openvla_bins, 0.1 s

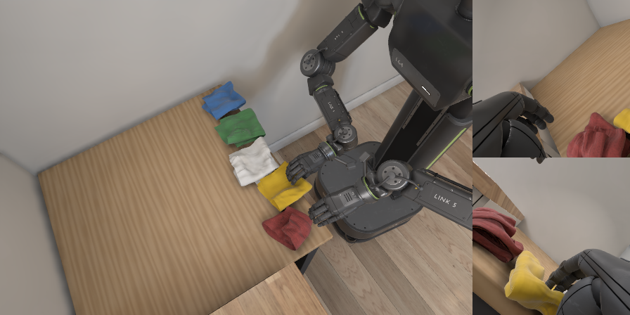R 197 73 1041, -44 66 60, -75 9 -65, 32, tips 13 17 105, 18 62 105, 3 62 105, -11 62 102, -23 64 92. L 233 135 849, -17 48 86, 92 -23 31, 68, tips 12 1 105, 18 -79 105, 3 -80 105, -11 -80 102, -23 -80 90. Base. Camera 1802, -9 -48 -87

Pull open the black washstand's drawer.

129 126 127 128 128 128 117 128 130 128 128 126 128 128 126 128 128 125 128 128 126 128 128 128 128 128 128 128 216 128 128 128 128 128 128 128 128 128 128 128 128 128 128 128 128 128 128
